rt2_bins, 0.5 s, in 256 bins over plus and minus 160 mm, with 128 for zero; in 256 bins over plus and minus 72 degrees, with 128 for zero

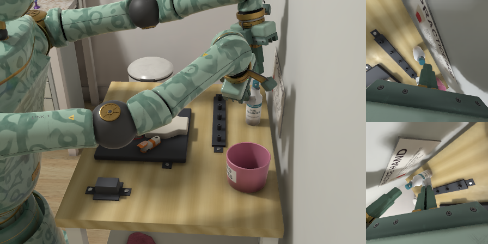R 711 83 133, 22 53 -82, -31 -76 -57, 2. L 746 155 168, 20 -17 -97, 72 -65 26, 0. Base. Camera 638 -901 725, -7 82 -57, 100 7 -2

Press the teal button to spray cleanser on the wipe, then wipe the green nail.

0 134 127 128 128 128 122 252 127 129 120 128 128 128 255 128 128 128
